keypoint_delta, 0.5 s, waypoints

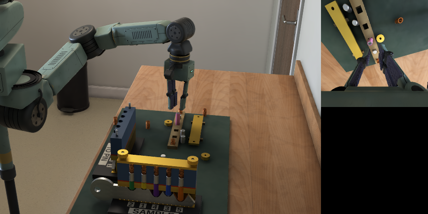R 67 657 1373, -1 100 0, -88 0 47, 23. Base. Camera 744, 1 44 90, 100 -2 0

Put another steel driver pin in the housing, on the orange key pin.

R506527517501500500501500500 B500500500
